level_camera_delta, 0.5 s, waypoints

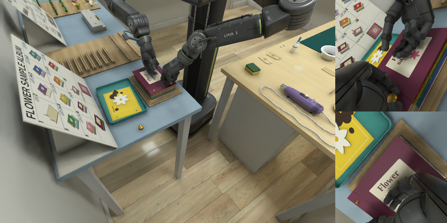R -55 482 629, 49 22 -85, -11 98 19, 18, tips 13 24 104, 20 55 105, 5 54 105, -8 34 56, -18 33 50. L 17 509 591, 3 100 1, 98 -3 18, 9, tips 13 -29 104, 20 -49 105, 5 -52 105, -8 -34 48, -18 -34 43. Base. Camera 1368, 1 77 64, 100 -1 0

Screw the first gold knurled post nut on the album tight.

R499504500499500500504t500500500i500500500m500509501l500500500 L498500497501618503491t500490497i499505499m500506498r500499499l500500500 B501500500
